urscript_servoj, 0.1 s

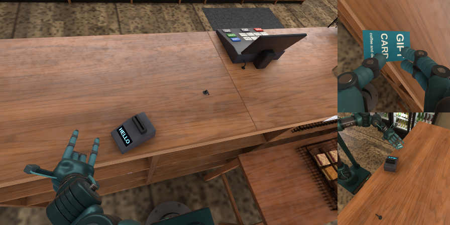R joints -62 6 96 30 43 65, 392 432 37, 55 27 -79, 76 -55 34, 20, tips 0 -21 145, 35 102 129, 12 18 146, -12 18 146, -35 102 129. Camera 213 250 654, 44 -24 -86, -24 -96 15
servoj([-1.0908, 0.1029, 1.6693, 0.5149, 0.7488, 1.1376])
rq_move(214)
set_thumb([0.000, -0.021, 0.145])
set_index([0.035, 0.102, 0.129])
set_middle([0.012, 0.018, 0.146])
set_ring([-0.012, 0.018, 0.146])
set_little([-0.035, 0.102, 0.129])

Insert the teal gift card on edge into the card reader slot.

servoj([-1.0895, 0.0253, 1.8196, 0.4408, 0.5642, 1.0042])
set_thumb([0.000, -0.021, 0.144])
set_index([0.035, 0.102, 0.128])
set_little([-0.035, 0.102, 0.128])
